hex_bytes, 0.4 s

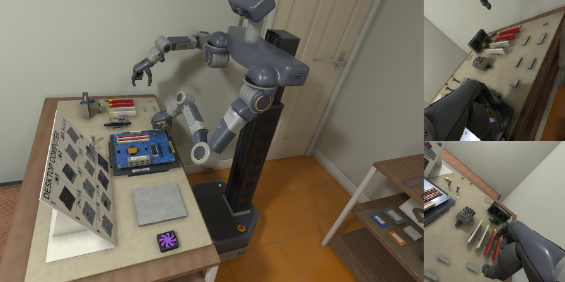R -292 616 1302, 0 100 0, -94 0 -34, 40, tips 15 9 124, 15 84 125, 6 44 74, -10 40 66, -21 39 59. L -155 762 1103, 0 100 0, 98 0 -18, 10, tips 20 -28 107, 18 -63 107, 6 -43 74, -10 -41 66, -22 -39 59. Base. Camera 797, 8 58 81, 99 -14 0

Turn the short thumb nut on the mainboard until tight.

80380580180080080094A80080080080080080080080080080080080080080080070F8DC808800800800EC77E27ED8018008008008008008008008008008008008007FB800801
